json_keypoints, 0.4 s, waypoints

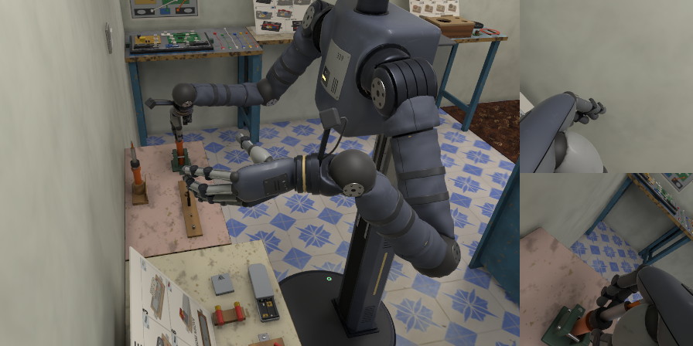R 498 -375 135, 0 0 -100, 9 -100 0, 28, tips 15 26 124, 24 69 126, 5 69 126, -10 42 56, -22 42 51. L 458 333 494, 55 -83 -5, -82 -55 16, 96, tips 15 12 123, 21 -106 124, 4 -106 125, -13 -107 122, -28 -104 102. Base. Camera 532 914 873, -20 -79 -58, -97 23 3
{"right": {"points": [497.5, -375.4, 254.8, 495.4, -351.7, 134.8, 499.8, -399.0, 134.8], "thumb": [14.8, 26.1, 124.0], "index": [24.4, 68.7, 125.6], "middle": [5.4, 68.6, 125.7], "ring": [-9.9, 42.1, 56.5], "little": [-22.0, 41.6, 50.9]}, "left": {"points": [392.3, 432.9, 500.8, 410.9, 300.9, 503.4, 505.9, 365.0, 485.3], "thumb": [15.0, 12.0, 123.1], "index": [21.1, -105.6, 124.2], "middle": [4.0, -106.2, 125.3], "ring": [-12.6, -106.9, 121.5], "little": [-28.1, -104.4, 102.2]}, "base": [0.0, 0.0, 0.000]}

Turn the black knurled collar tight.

{"right": {"points": [496.8, -375.9, 254.7, 490.4, -352.5, 134.7, 503.2, -399.3, 134.7], "thumb": [14.8, 25.2, 124.0], "index": [23.4, 68.8, 125.6], "middle": [6.4, 68.5, 125.7], "ring": [-9.9, 40.1, 62.5], "little": [-20.7, 39.6, 58.4]}, "left": {"points": [392.4, 432.9, 500.8, 411.0, 300.9, 503.4, 506.0, 365.0, 485.3]}, "base": [0.0, -0.1, 0.000]}
